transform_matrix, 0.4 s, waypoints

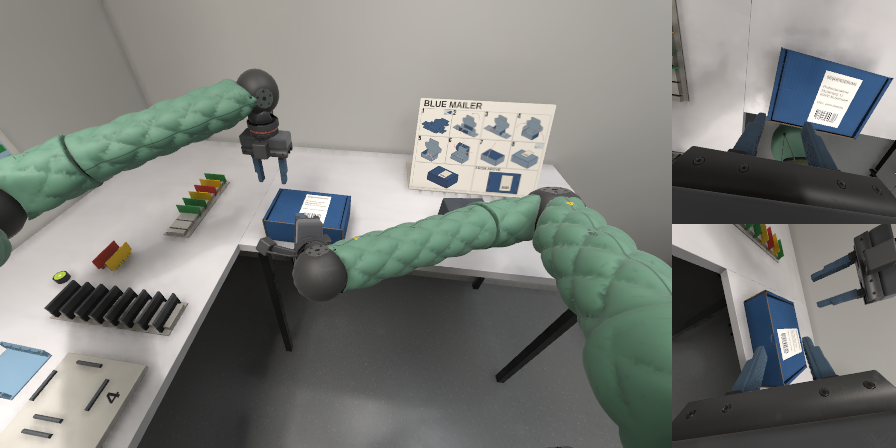R 608 12 945, 91 16 -38, 40 -12 91, 50. L 771 74 983, -1 0 -100, -29 -96 0, 50. Base. Head -7 42. Camera 146 -10 1386, 73 -9 -68, -13 -99 0
right matrix: -0.099 0.405 0.909 0.608 0.980 -0.118 0.159 0.012 0.171 0.907 -0.385 0.945; gripper: 0.050
left matrix: 0.958 -0.287 -0.007 0.771 -0.287 -0.958 0.002 0.074 -0.008 0.000 -1.000 0.983; gripper: 0.050
base: 0.000 0.000 0.000
head: -0.128 0.740

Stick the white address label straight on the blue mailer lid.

done
